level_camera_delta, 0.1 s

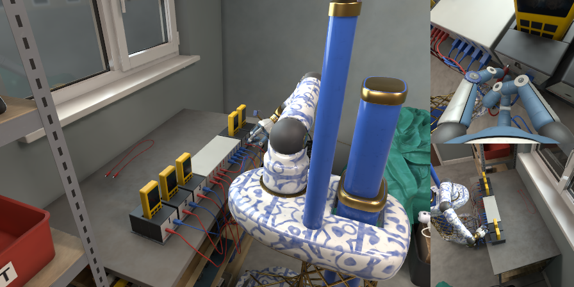R 141 687 1299, -78 57 -28, 20 64 74, 11, tips 0 -5 143, -18 -11 95, -5 14 147. Base. Camera 1501, -2 47 88, 100 4 0

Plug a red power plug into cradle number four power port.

R496500502501498502502t500517488i500500500m510477489 B500500500
